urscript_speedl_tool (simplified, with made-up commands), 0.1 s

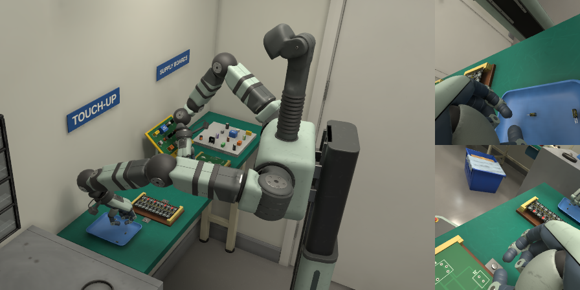R -10 990 1548, 39 92 -9, -23 0 -97, 4, tips 14 27 91, 15 51 92, 5 37 62, -8 34 55. L -223 1020 1222, 1 100 -2, -95 0 -31, 5, tips 14 -25 90, 15 -50 91, 5 -36 61, -8 -34 55. Base. Camera 1049, 4 49 87, 100 -8 0

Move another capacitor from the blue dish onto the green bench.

right: speedl(in_tool([0.000, 0.000, 0.000, 0.00, 0.00, 0.00]), a=5)
right: rq_move(241)
right: set_thumb([0.000, 0.000, 0.000])
right: set_index([0.000, 0.000, 0.000])
right: set_middle([0.000, 0.000, 0.000])
right: set_ring([0.000, 0.000, 0.000])
left: speedl(in_tool([0.000, 0.001, 0.016, 0.00, 0.01, 0.07]), a=5)
left: rq_move(239)
left: set_thumb([0.000, 0.000, 0.000])
left: set_index([0.000, 0.000, 0.000])
left: set_middle([0.000, 0.000, 0.000])
left: set_ring([0.000, 0.000, 0.000])
set_base([0.000, 0.000, 0.00])
